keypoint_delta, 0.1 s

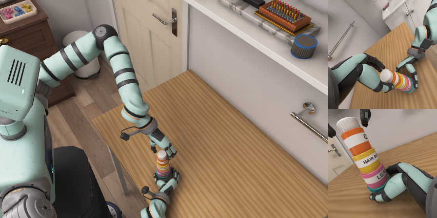R -46 1041 570, -33 37 87, 93 0 36, 52, tips 13 8 105, 18 72 105, 4 73 105. L -46 902 568, -1 100 0, -88 -1 47, 44, tips 12 -11 105, 18 -67 105, 3 -68 105. Base. Camera 1062, -3 76 65, 100 4 0

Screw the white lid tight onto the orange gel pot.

R500502500514501505487502494t500532493i499478496m500489498 L501500500499500477504499519t500501500i500500500m500500500 B500500500
